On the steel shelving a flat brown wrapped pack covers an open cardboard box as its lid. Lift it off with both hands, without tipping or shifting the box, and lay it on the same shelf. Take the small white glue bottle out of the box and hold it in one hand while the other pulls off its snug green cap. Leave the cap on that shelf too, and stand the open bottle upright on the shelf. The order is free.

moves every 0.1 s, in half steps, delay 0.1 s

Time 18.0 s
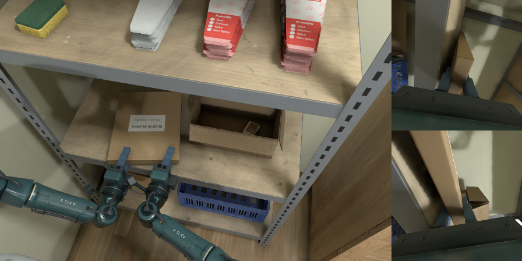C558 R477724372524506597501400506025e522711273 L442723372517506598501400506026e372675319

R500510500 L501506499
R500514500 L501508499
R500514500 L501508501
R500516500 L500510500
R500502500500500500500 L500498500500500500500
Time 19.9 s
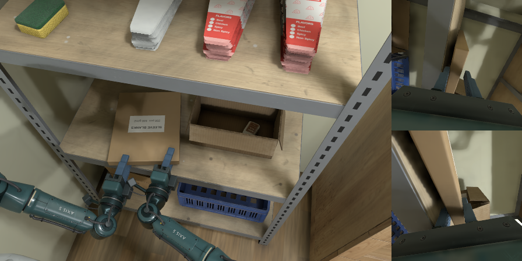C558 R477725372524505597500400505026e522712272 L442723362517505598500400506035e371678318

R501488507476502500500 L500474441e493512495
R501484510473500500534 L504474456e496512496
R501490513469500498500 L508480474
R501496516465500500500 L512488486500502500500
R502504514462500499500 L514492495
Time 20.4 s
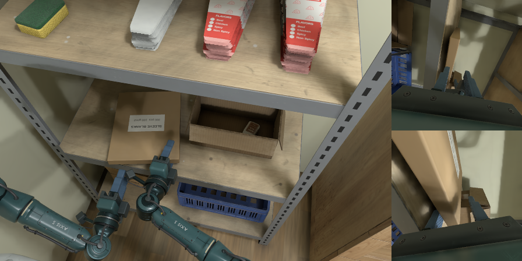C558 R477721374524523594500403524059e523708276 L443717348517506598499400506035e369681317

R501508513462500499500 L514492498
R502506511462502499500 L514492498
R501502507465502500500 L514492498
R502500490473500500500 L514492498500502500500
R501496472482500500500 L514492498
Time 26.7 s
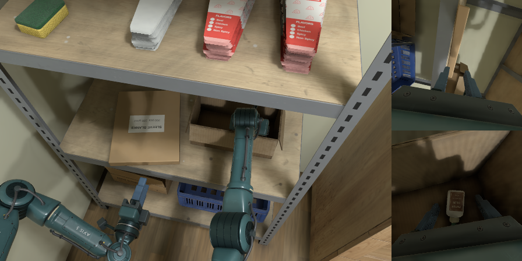C558 R543726393522588542596489473084e517680296 L457723345522505597500400505035e381695319

hold
hold
hold
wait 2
R504500499
R509500498500500497488
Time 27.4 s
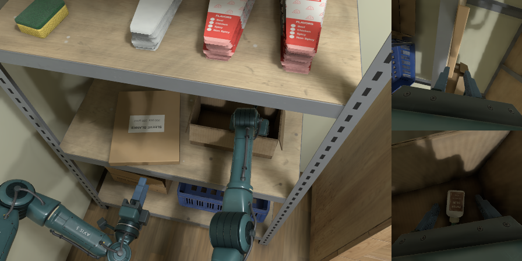C558 R543726393522588542596489473084e517680296 L457723345522505597500400505035e381695319

R510500496
R512502495500500500482
R513502496
R511502498
R507502499
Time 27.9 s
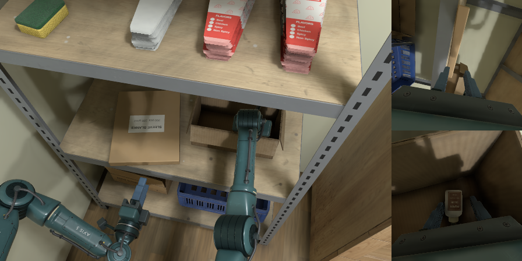C558 R545726392523588542595488472061e519682295 L457723345522505597500400505035e381695319

hold
hold
R501502501500500500489
hold
hold
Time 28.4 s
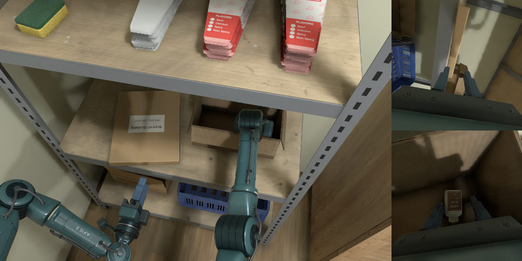C558 R546726391523588542595488472061e519681295 L457723345522505597500400505035e381695319

hold
R500502500500498500497
R496504501500498503500
R493504501501496507500
hold
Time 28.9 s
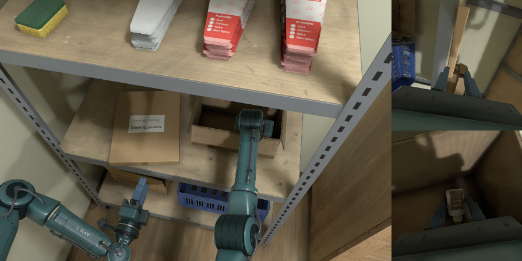C558 R546726391522588542596489473047e519681295 L457723345522505597500400505035e381695319

hold
hold
R500502500500500500460
R500502500500500500460
R500500500500500500460
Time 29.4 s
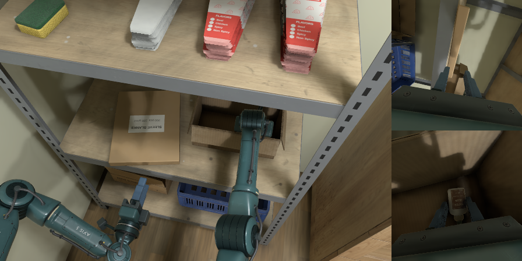C558 R545726391519589542596492475039e520682295 L457723345522505597500400505035e381695319

R501500501501500501490
R501500501501500501490
R501500501500500500490
hold
R499500501
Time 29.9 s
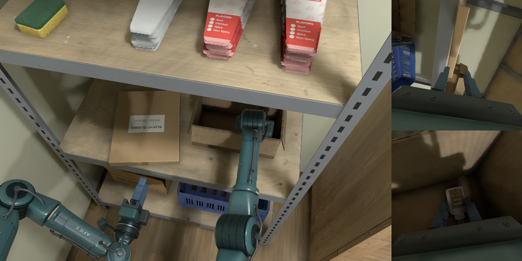C558 R545726392518589542596492475038e520681295 L457723345522505597500400505035e381695319

hold
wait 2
R499488501503500500500
R497472500503498500500
R496450501504498502500
R491428502507498505500
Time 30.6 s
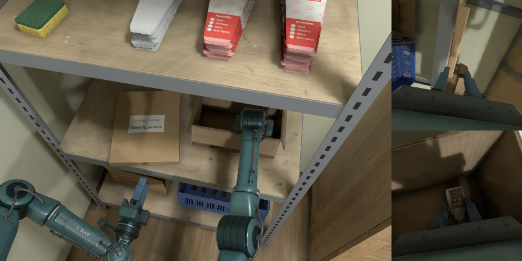C558 R545724392518588543596492475038e521683294 L457723345522505597500400505035e381695319

R490414504507498505500
R490410504507496505500
R489410502507496505500
R491420502508498503500
R494440503
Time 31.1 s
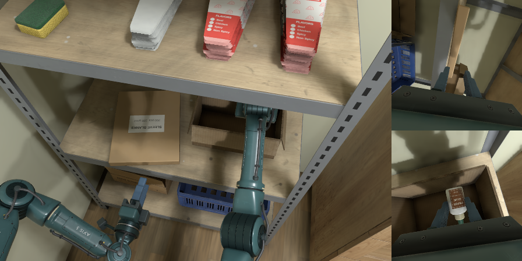C558 R542702392514586549597498477038e523676294 L457723345522505597500400505035e381695319

R496462501504498502500
R497482503
R500494500
R499498501
hold
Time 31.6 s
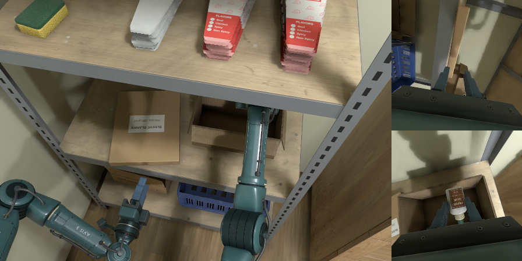C558 R541693393512584552598500478038e523672294 L457723345522505597500400505035e381695319

hold
R500498497500496494500 L503496500501502501497
R500498494501492486500 L506492500504504504500
R501498489500484473500 L511486503508508509500
R497496484499476463500 L515480505512512513500
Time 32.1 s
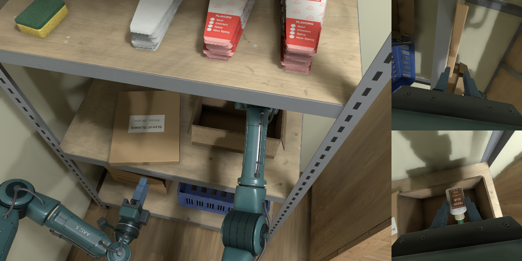C558 R541692392515584553598495481038e523674294 L458722345523504597502400504032e381694320

R494494481499472455500 L518476505515514514500
R495494480500470452500 L520474504516514515500
R497494481500468452500 L520474504515514516500
R497492481500468452500 L520472504515514516500
R494492481500470452500 L520474504516514515500
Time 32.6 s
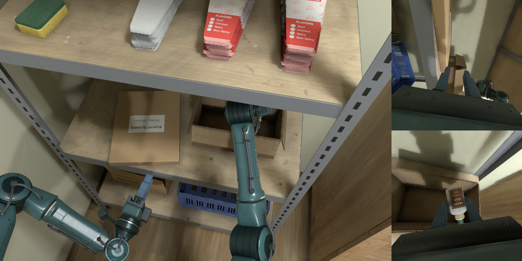C558 R540691388533574558590456505038e529688290 L463716346534496594514402490032e381688321

R494492484501470453500e537524475 L520476504515514514500e501464507
R494490484501470453500 L520476504513514515500
R494490481500470452500 L520474504515514516500
R492492483500468452500 L518474502515514516500
R492490483500468452500 L520474504516516515500
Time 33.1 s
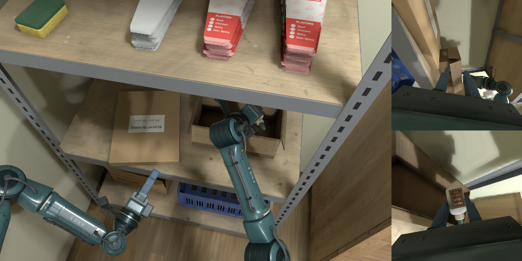C558 R538689383545557569557422527038e538695284 L468709347547489587526407474032e381679322

R491490484501468450500 L521474502515516516500
R490490482501468450500 L520476504516514518500
R490490482501468450500 L521474502515514516500e490476498
R490490482501468450500 L520476504516516515500e482482498
R488490481501468450500 L520474501516516515500e486482496
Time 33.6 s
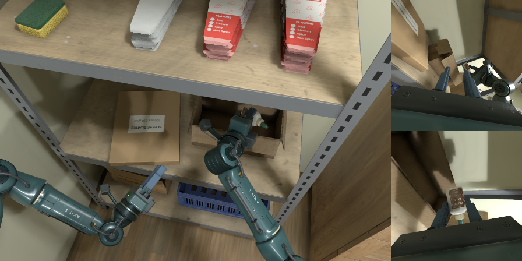C558 R536686378543536583507407536038e549697275 L474702348560485578534417457032e379670322

R487490482500468452500 L520474501515514516500
R487492482500470452500 L521478502515514516500e489478497
R485490481501470450500 L520476504515516516500e478486496
R485492481500468449500 L518476502515516516500
R485492481500468449500 L518476502516514515500
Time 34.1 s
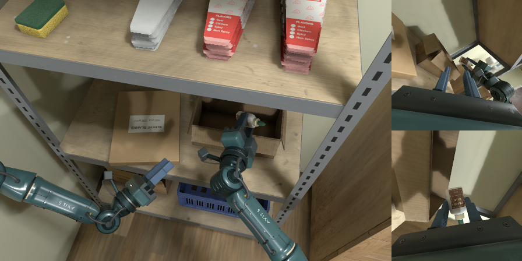C558 R532684373531518593456416531038e559695265 L479696348573484566539429441032e375665321

R485492481501468450500 L520476501518514516500
R484494479500468452500 L521476502516516515500
R484494479500468452500 L521476502516516515500
R484496479498468450500 L524478503519516515500e496484496
R488504481497472452500 L532476503525516513500e500502500
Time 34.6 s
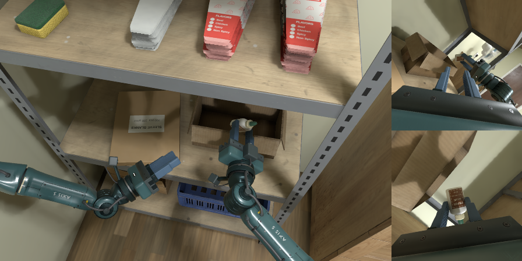C558 R528682368508510599416447512038e568689254 L484689349583486553538445426032e374658320

R488510481495476453500 L539476508531518510500
R491518481491478451500 L552474510539520505500
R493522480488480448500 L565472512548522502500
R495526480487482447500 L570474512552524501500e563508507
R495528480487482447500 L569474511552526501500e573500504
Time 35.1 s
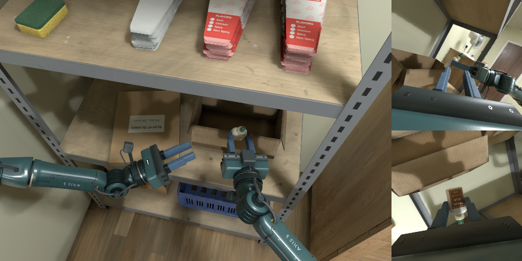C558 R525685362492517598401489494038e572681247 L496682351592478533527475407032e380660321

R495526480487482450500 L565474509550524501500e578498500
R497524481490484456500 L558478510545520502500
R498518486492488467500 L542484508534516502500
R499512493494492478500 L525490504521510500500
R500504497496496490500 L511496501510504499500
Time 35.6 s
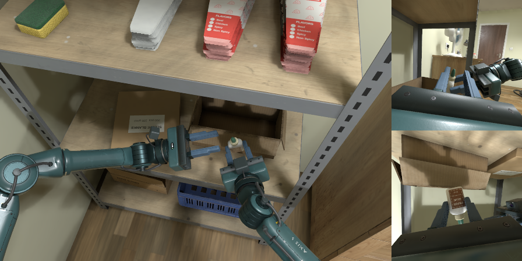C558 R524692358488531594407529479038e573674244 L512677353596472503508516402032e399660321

hold
hold
R500500500
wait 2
L510496502500500500485
L518494502
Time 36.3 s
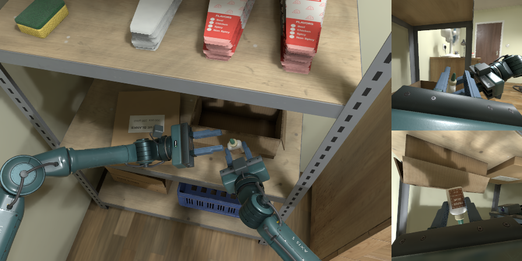C558 R524692357488533594408532477038e573673244 L514676353596471500506521402032e401661320

L530494503
L534496505
L532504506
L522514507499500501500
L512518505e511524501
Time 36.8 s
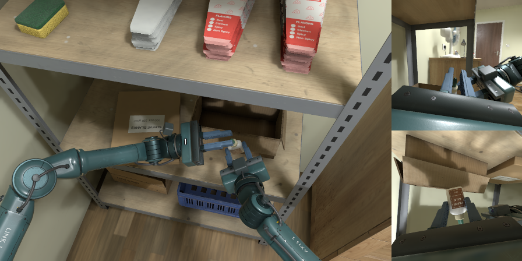C558 R524692357488533594408532477038e573673244 L521675355596471500506521402017e408663319

L507516505e504524502
L503512503e501516501
hold
hold
hold
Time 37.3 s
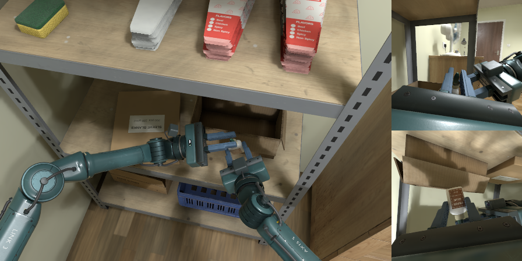C558 R524692357488533594408532477038e573673244 L523679355596472500506520402017e410667319

hold
L501504501
L503508503
L504512502
L503510503
L503510503
L503512503
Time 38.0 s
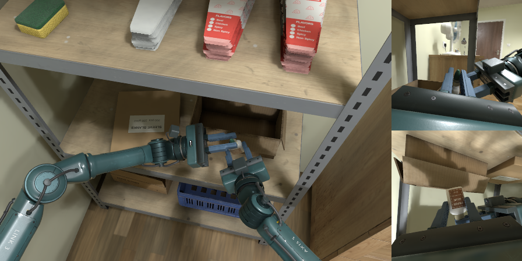C558 R524692357488533594408532477038e573673244 L523680356596472500506520402017e411668319

R500500500 L500500500
hold
R499496499 L499496499
hold
hold
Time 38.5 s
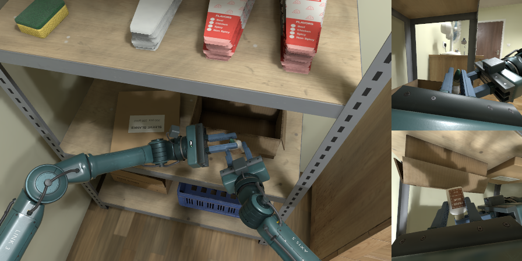C558 R524693357488533594408532477038e573673244 L523681356596472500506520402017e411669319

hold
L500500500500500500484
hold
L499496501
L496490501
L494484497501500499500
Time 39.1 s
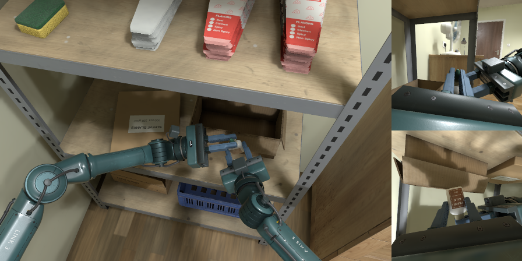C558 R524692357488533594408532477038e573673244 L523680356596472500506520402012e411668319

L493478495501500499500
L493472495
L492464494
L490456492
L488448489
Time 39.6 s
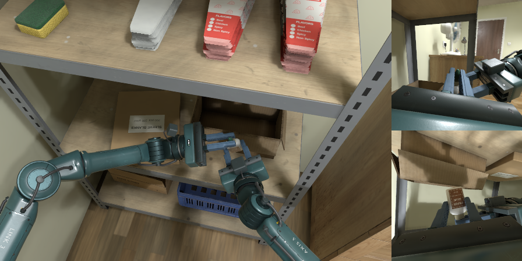C558 R523691357487532594408532476038e573673244 L522676355596472500506520402012e409665319

L491472490
L493478495
L497488497
hold
hold
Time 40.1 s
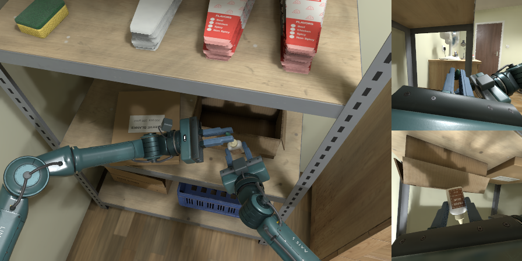C558 R524693357488533594408532477038e573673244 L520669353596472500506520402012e405660319

hold
R504504499499502501500 L497512503499494501500
R510514496497506506500 L496530504494486503500
R520528493495510510500 L490556509490474504500
R527538489494514511500 L485578511488462505500e468556513
R532542487492516512500 L481590512487456506500e473560509
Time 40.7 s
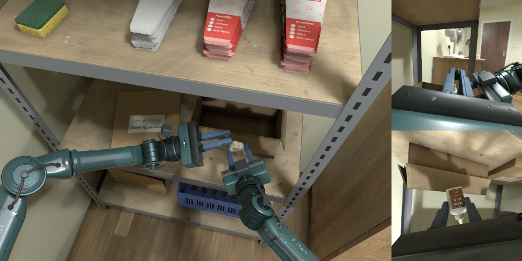C558 R526696356490535593406528480038e574674243 L519675354596473511516517403012e401664321

R532544487492516515500 L482590510485456508500e488550505
R535546488492516515500 L481596512483454508500e507540499
R536546486492518515500 L478596514483452508500
R533542486492518515500 L475594514484452509500
R532542487491516514500 L475590511484454509500
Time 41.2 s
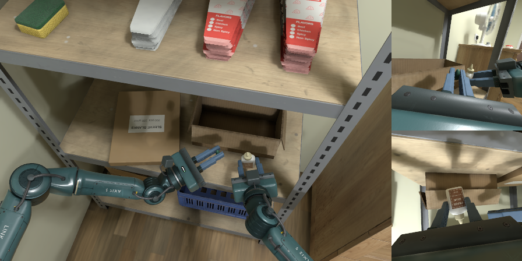C558 R535707353499540592401515493038e575677239 L514699357584483551553505415012e400677322

R532540487492516512500 L477586510485454508500e540544488
R529540487492514512500 L478582509485456508500e543544485
R523536490494512511500 L480572507488464508500e535542485
R517528492495510510500 L483560505491474505500e526540484
R510520496 L491540502496486501500e519528488
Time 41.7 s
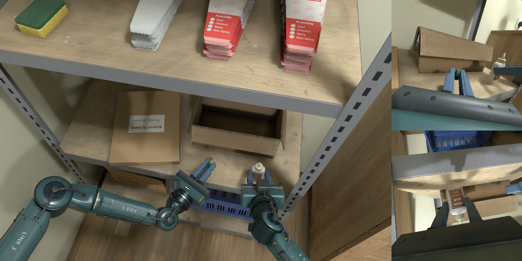C558 R543718350506547588400502506038e575681236 L508721360559498581581501441012e409689318

R504512499 L497520500497494500500
L500506500
L500502500
hold
hold
R500502500 L500502500
